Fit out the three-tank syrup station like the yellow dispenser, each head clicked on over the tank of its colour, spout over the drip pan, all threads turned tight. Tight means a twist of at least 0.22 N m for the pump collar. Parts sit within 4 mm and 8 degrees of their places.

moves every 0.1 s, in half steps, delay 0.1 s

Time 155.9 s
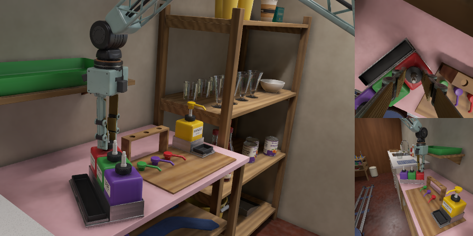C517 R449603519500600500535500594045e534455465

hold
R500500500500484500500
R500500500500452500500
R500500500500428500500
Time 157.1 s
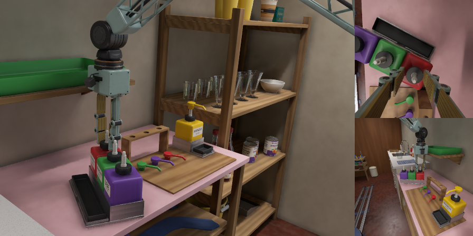C517 R449603518500600500424500566055e534455465

R499500502498420499500
R500500500498420499500
R500500500500420500500
R500500500500420500500
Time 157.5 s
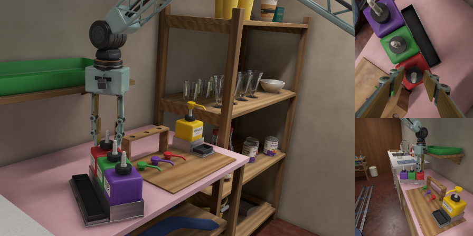C517 R449603518501600500401501511055e534456465

R500500500500420500500
R500502500500420500500
R500498500500420500500
R500498500500420500500
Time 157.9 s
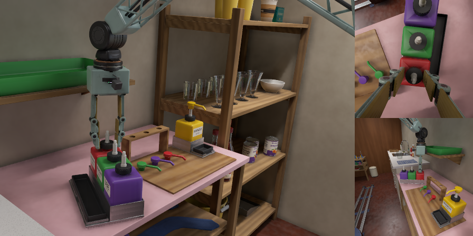C517 R449603518500600500416500446055e534455465

R500502500500420500500
R500500500500420500500
R500500500500420500500
R500500500500422500500
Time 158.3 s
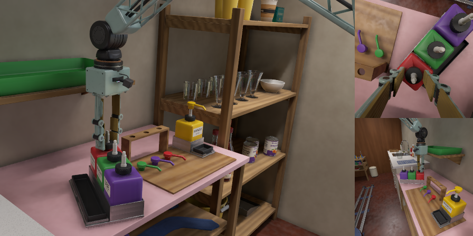C517 R449603518500600500455500411055e534455465

R500500500500420500500
R500500500500420500500
R500500500500420500500
R500500500500420500500
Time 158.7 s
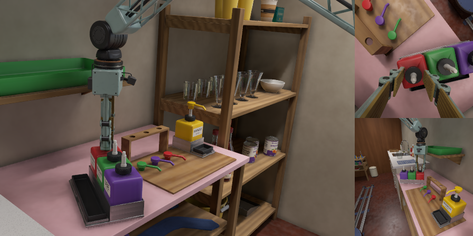C517 R449603518500600500513500401055e534455465

R500500500500420500500
R500500500500422500500
R500500500500422500500
R500500500500420500500
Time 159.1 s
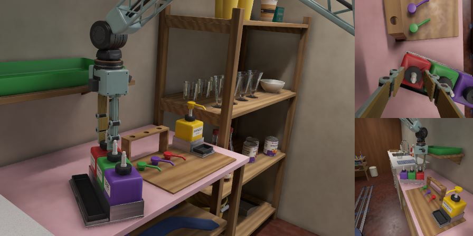C517 R449603518500600500567500426055e534455465

R500500500500430500500
R500500500500460500500
hold
hold
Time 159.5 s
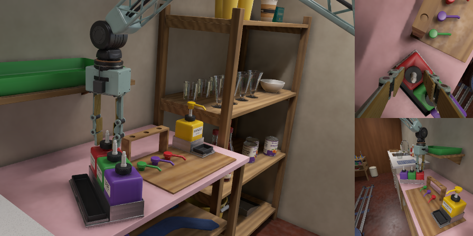C517 R449603518500600500594500465055e534455465

R500500500500502500460
R500500500500500500460
R500500500500500500460
R501500498498500499490
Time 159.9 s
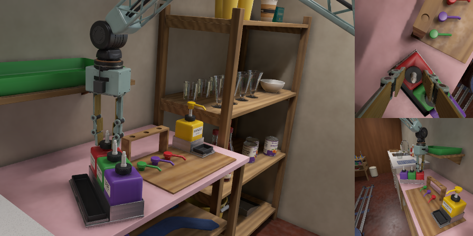C517 R449603518500600500594500465045e534455465

R501500498500502500490
R503500500500526500490
R503500500500558497500
R503500500500578500500
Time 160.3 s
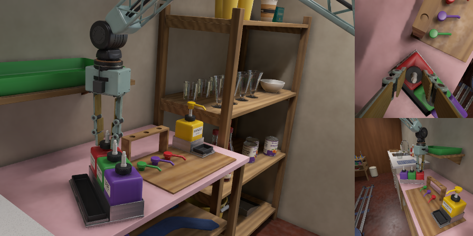C517 R449603519500600500588500453045e534455465

R501500498500584500500
R501500498498586499500
R501500498500584500500
R503500500500584500500
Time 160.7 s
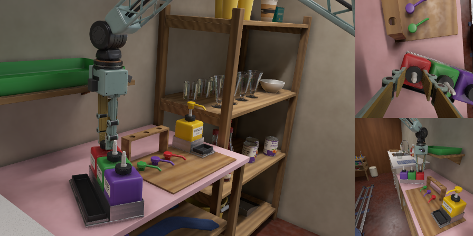C517 R449603519500600500551500414045e534455465

R503500500498584499500
R503500500498584499500
R502500497500584500500
R502500497500584500500
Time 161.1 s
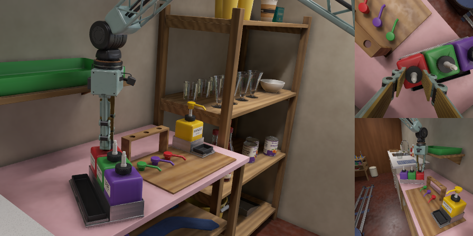C517 R449603519500600500484500401045e534455465

R502500497498584499500
R503500500498586499500
R504500498498586499500
R502500497498584499500
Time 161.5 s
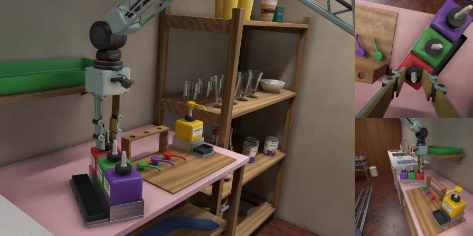C517 R449603519500600501429500430045e534455465

R502500497498584499500
R502500497500584500500
R502500497500584500500
R502500497497584500500
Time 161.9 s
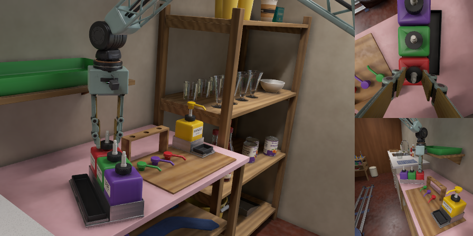C517 R449603519500600501403500477045e533455465

R502500497497584500500
R502500497500584500500
R502500497500584500500
R502500497500584500500
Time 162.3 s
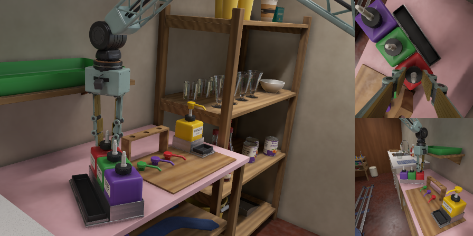C517 R449603519501600501411500546045e533456465

R501500498500584500500
R501500498500584500500
R501500498500584500500
R501500498500584500500
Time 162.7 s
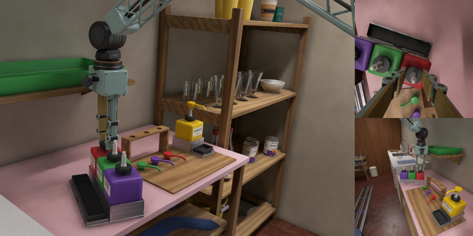C517 R449603519501600500448500585045e533456465

R501500498502584501500
R501500498502586501500
R501500498500584500500
R501500498500560500500
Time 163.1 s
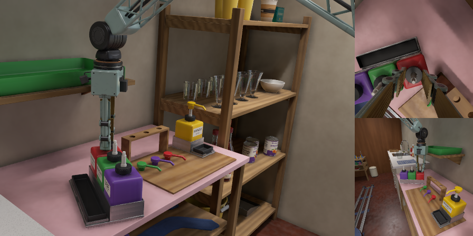C517 R449603519500600500508500600045e533456466

hold
hold
R501500498501500498510
hold
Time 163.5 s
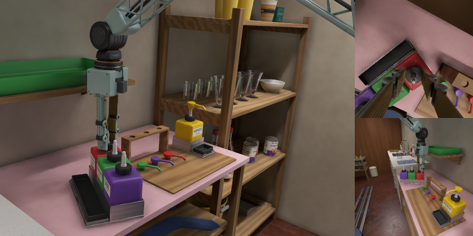C517 R449603519500600500534500594045e534456466

hold
hold
hold
R500500500500476500500
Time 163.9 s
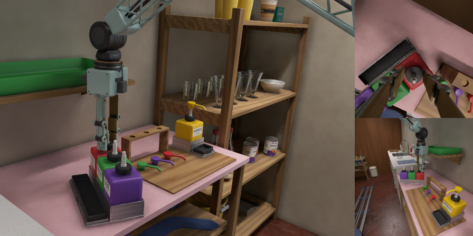C517 R449603518501600500534500594055e533456465

R500500500500442500500
R500500500500420500500
R500500500500416500500
R500500500500416500500
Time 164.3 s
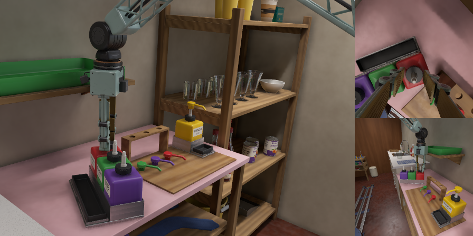C517 R449603518501600500499500600055e533456465

R500500500500418500500
R500500500500418500500
R500500500500418500500
R500500500498416499500
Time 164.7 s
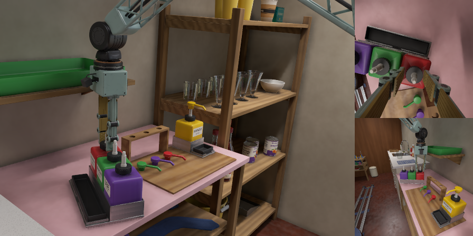C517 R449603518500600501440500580055e533456465

R500500500498416499500
R500500500500418500500
R500500500500418500500
R500500500500416500500
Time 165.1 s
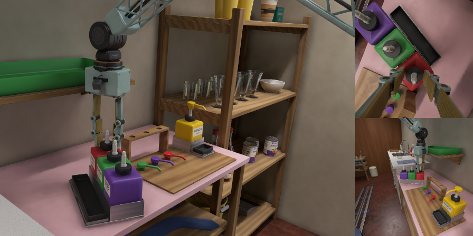C517 R449603518500600500403500523055e533456465

R500502500500416500500
R500500500500418500500
R500498500500418500500
R500500500498418499500
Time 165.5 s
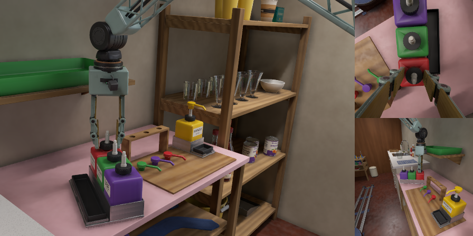C517 R449603518500600500405500468055e534456465

R500500500498418499500
R499500502500418500500
R500500500500416500500
R501498498500416500500
